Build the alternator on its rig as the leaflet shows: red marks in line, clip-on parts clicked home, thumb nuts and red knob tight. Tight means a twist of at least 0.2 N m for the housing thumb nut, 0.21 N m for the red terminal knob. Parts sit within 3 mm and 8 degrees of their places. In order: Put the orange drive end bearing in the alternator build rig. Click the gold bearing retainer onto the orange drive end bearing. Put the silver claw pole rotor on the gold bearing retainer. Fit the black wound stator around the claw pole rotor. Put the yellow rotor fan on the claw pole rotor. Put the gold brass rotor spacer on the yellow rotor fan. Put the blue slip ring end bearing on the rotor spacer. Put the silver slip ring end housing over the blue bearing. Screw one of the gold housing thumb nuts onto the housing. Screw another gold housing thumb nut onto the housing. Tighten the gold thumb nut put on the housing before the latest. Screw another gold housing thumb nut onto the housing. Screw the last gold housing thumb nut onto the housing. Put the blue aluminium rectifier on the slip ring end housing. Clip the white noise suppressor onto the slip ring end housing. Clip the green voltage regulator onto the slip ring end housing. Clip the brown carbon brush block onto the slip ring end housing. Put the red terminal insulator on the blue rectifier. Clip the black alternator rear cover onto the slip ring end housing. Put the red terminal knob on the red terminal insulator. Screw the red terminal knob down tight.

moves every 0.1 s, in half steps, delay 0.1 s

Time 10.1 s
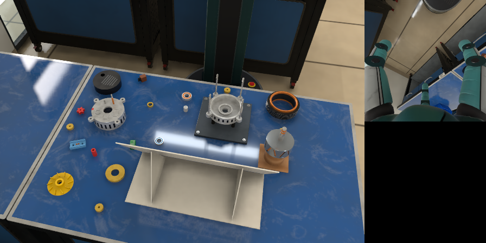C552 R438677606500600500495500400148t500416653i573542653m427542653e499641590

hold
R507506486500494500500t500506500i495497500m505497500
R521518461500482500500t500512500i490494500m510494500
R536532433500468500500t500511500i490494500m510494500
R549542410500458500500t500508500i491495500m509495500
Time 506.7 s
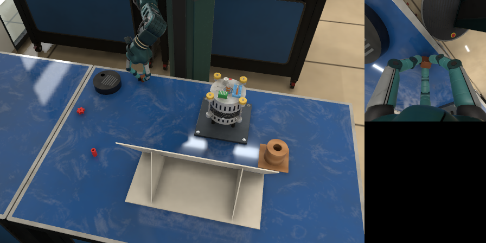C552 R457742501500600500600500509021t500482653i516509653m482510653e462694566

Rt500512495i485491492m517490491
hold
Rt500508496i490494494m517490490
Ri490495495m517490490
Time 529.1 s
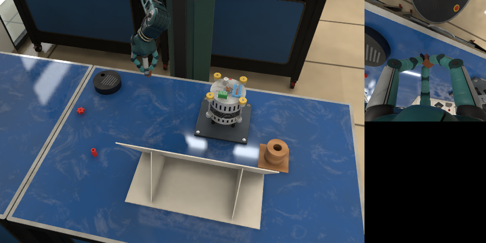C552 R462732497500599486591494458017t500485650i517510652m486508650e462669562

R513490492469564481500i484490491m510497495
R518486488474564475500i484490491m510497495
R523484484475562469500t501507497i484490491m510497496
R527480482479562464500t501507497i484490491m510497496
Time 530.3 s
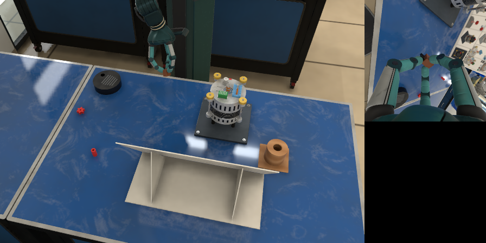C552 R485715480513584448459457420017t500485651i516510652m486508650e464669561

R590436431541556472500t501507496i484489490m511499495
R593434430544554481500t501506497i484489490m511499495
R595434431544552489500t501506497i484489490m511499495
R595434431543550498500t501506497i484489491m510499496
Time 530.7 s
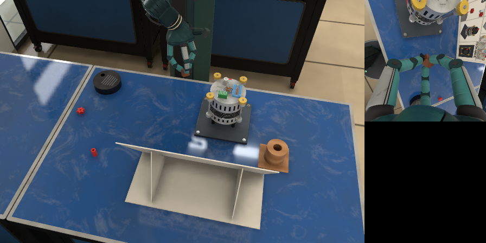C552 R501704468514592463426485435017t500485651i517510652m486508651e468667536

R594436433538548504500t501506497i484489491m510499496
R585446439533542508500t501506497i484489490m510499496
R571462449526534508500t501506497i484489490m510500496
R549492463517524507500t501506497i484489490m510500496
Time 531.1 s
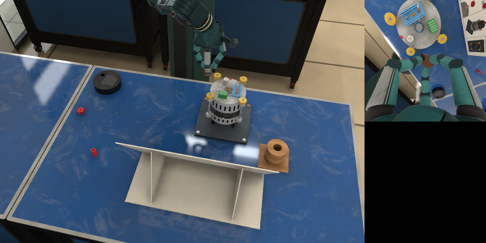C552 R520690454506599489407501464017t500485651i516510652m486508650e481655510

R530522477508516506500t501506497i484489490m510500496
R514538490t501506497i484489490m510500496
R504536498t501506497i484489490m510500496
R500522500498500499500t501506497i484489490m510500496
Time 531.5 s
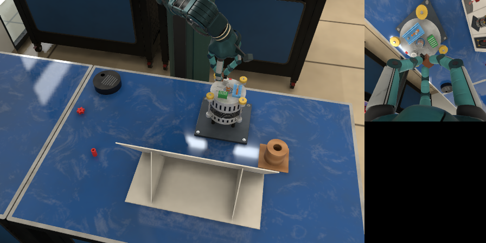C552 R530692447499600501402500479017t500485651i516509652m486508650e487648503

Rt501506497i484489490m510500496
R498502499t501506497i484489490m510500496
Rt501506497i484489490m510501496
Rt501506497i484489490m510501496
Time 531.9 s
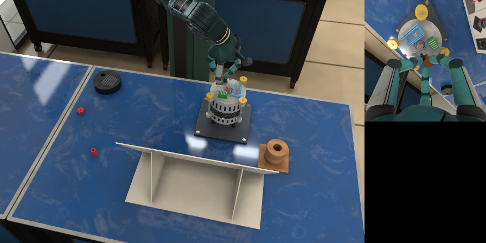C552 R530694447500600500402500479017t500485651i516509652m486508650e487649503

Rt501506497i484489490m510501496
Rt501506497i484489490m510501496
R499500502t501506498i484489490m510501497
Rt501506498i484489490m510501497
Rt501506497i484489490m510501497
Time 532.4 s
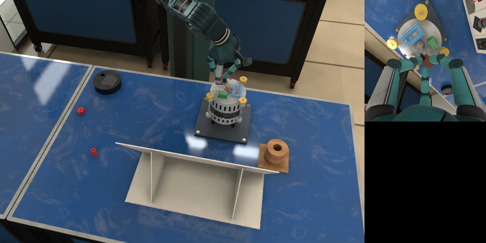C552 R530695447500600500402500479017t500485651i516509651m486508650e486649503

Rt501506497i483488490m510501497
Rt501506497i483488490m510502497
R501500503500506500500t501506497i484488490m510502496
R502502504500514500500t501506497i484488490m510502496
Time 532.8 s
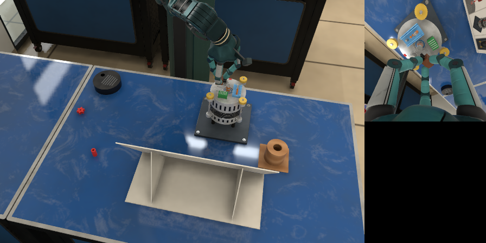C552 R530695447500600500402500480017t500485651i516509652m486508651e486649503

R503504502500516500500t501506497i484488490m510502496
R500506500t501506497i484488490m510502497
R500506500t501506497i484488490m510502497
R500508500t501506497i484488490m510502497
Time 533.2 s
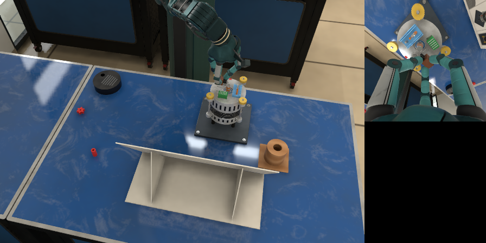C552 R530695448500600500401500488017t500485651i516509651m486508650e486650505

R500508500t501506497i483488489m510502496
R500508500t501506497i483488489m510502497
R500506500t501506497i484488490m510502497
Rt501506497i484488490m510502497
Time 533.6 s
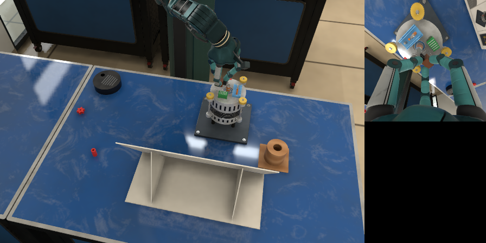C552 R530697448500600500401500488017t500485651i516509651m486508650e486650505

Rt501506498i484488490m510502497
Rt501506498i484488490m510502497
Rt501506497i484488490m510502497
R500506500t501506497i484488490m510502497
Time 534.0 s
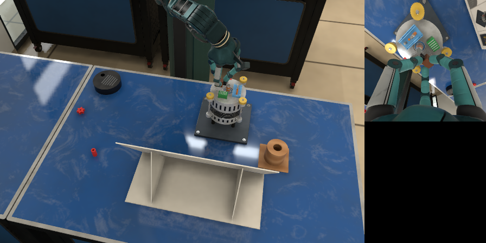C552 R530698448500600500401500488017t500485651i516509651m486508650e486650505

R500520500t501506497i484488490m510502497
R499524502t501506497i484488490m510502497
R499518502t501506497i484488490m510502497
R500508500t501506497i484488490m510502497
